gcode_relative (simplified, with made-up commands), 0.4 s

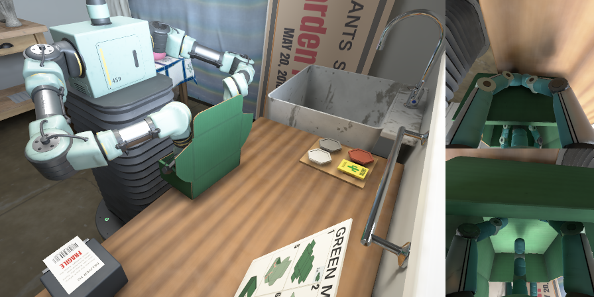R 483 -55 805, -1 27 -96, -87 47 14, 47, tips 0 -29 148, 37 14 150, -22 13 147. L 477 98 792, 0 -27 -96, 86 50 -14, 4, tips 0 9 144, 6 1 142, -13 -8 144. Base. Camera 931 -494 1362, -49 63 -60, 79 61 0

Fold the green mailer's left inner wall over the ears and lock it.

T1 G91 G1 X-8.5 Y-17.7 Z47.8 A-1.6 B0.2 C-2.2 S44.6
T1 M100 (thumb) 0.0 -0.5 -2.2
T1 M100 (index) -14.3 -0.5 -4.3
T1 M100 (middle) -3.0 2.2 0.1
T2 G91 G1 X-1.0 Y-0.3 Z3.3 A0.0 B0.0 C0.0 S25.0
